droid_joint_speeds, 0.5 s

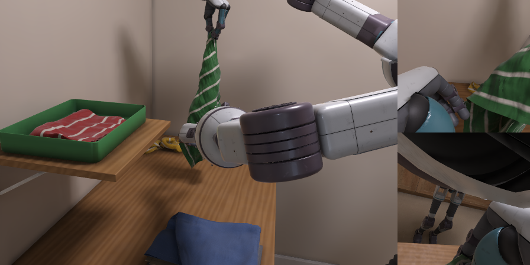R joints 136 36 -112 64 143 -116 -118, 702 -278 592, 4 -3 -100, -88 47 -5, 0, tips 19 47 154, 30 61 154, 6 61 154. L joints 97 33 -104 101 30 -15 121, 702 -153 232, -15 -81 -56, -98 17 1, 40, tips 21 -28 153, 30 -88 154, 6 -88 155. Torso joints 525. Base. Camera 468 974 669, 20 -92 -33, -97 -23 4

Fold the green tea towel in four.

[0.00, 0.00, 0.00, 0.00, 0.00, 0.00, 0.00, 1.00, 0.000, 0.000, 0.000, 0.000, 0.000, 0.000, 0.000, 0.000, 0.000, 0.09, -0.11, -0.21, -0.21, 0.12, 0.38, -0.06, 0.67, 0.000, 0.000, 0.000, 0.000, 0.000, 0.000, 0.000, 0.000, 0.000, 0.000, 0.000, 0.000, 0.000]
